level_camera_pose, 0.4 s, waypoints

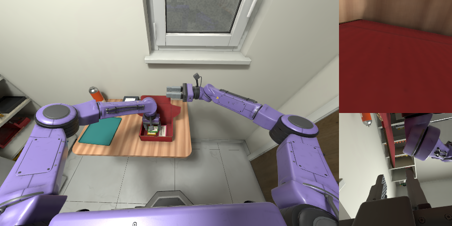R -4 392 469, -100 0 4, -4 -1 -100, 36. L -107 637 404, -1 100 0, 100 1 -4, 73. Base. Camera 676, 0 77 64, 100 0 0
R499598367400500504496499400036 L473659351499600500600501496073 B500500500

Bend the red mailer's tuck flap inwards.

L462646342500599516600501496073
